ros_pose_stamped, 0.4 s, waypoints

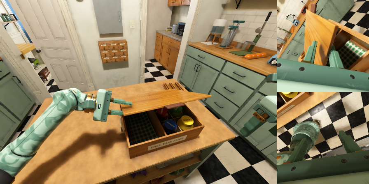R 322 -357 269, 0 0 -100, 2 -100 0, 80. L 441 42 239, 11 -94 -31, -52 21 -83, 30. Base. Head 0 38. Camera 151 0 549, 79 0 -62, 0 -100 0
right_pose: {position: {x: 0.3217, y: -0.3572, z: 0.2693}, orientation: {x: -1.000, y: -0.008, z: -0.002, w: 0.002}}
right_gripper: {position: 0.0798}
left_pose: {position: {x: 0.4406, y: 0.0425, z: 0.2390}, orientation: {x: 0.251, y: -0.769, z: 0.576, w: 0.115}}
left_gripper: {position: 0.0299}
base: {forward: 0.0000, left: 0.0000, turn_left: 0.000}
head: {pan: 0.001, tilt: 0.665}

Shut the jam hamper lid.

right_pose: {position: {x: 0.3219, y: -0.3573, z: 0.2692}, orientation: {x: -1.000, y: -0.008, z: -0.002, w: 0.002}}
left_pose: {position: {x: 0.4253, y: 0.0364, z: 0.2040}, orientation: {x: 0.203, y: -0.819, z: 0.534, w: 0.062}}
left_gripper: {position: 0.0295}
base: {forward: 0.0000, left: 0.0002, turn_left: 0.000}
head: {pan: 0.004, tilt: 0.664}
